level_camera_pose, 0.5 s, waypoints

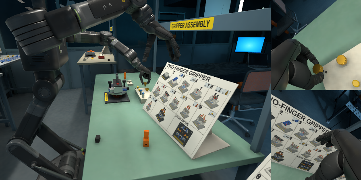R 93 100 607, 0 100 0, 98 0 20, 96, tips 15 -12 123, 21 106 124, 4 106 125, -13 107 122, -28 104 102. L 71 353 1084, -1 100 0, -98 -1 -20, 9, tips 15 -31 124, 15 -65 125, 7 -45 64, -10 -42 57, -22 -42 52. Base. Camera 429, 0 35 94, 100 0 0
R523525402500600500598500520096t500500500i500500500m500500500r500500500l500500500 L518588521499600500402499480009t500500500i500500500m500500500r500500500l500500500 B500500500

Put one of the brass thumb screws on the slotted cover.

L514577518500600500402500479000t501491498i502510497r500499499 B501500500
